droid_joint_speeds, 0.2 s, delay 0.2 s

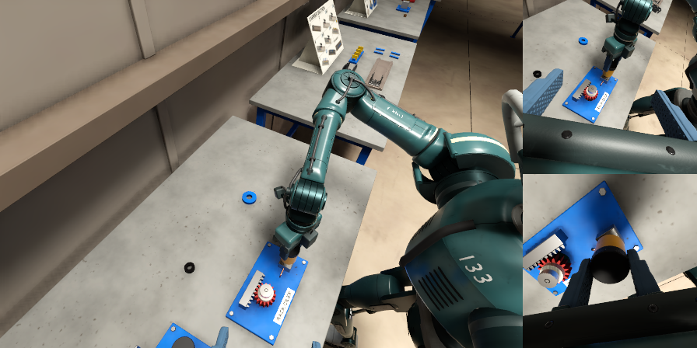R joints 105 23 -107 112 99 -74 -60, 373 -40 107, 0 2 -100, -56 -83 -2, 43. L joints 46 60 -11 106 -51 89 -35, 396 225 326, 3 -90 -44, -99 -8 9, 110. Torso joints 394. Base. Camera 419 304 736, 10 -67 -74, -97 -23 7

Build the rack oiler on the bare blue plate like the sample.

[0.10, -0.04, -0.10, -0.01, 0.08, 0.08, 2.07, 0.64, 0.00, 0.00, 0.00, 0.00, 0.00, 0.00, 0.00, 0.00, 0.000, 0.000, 0.000, 0.00]
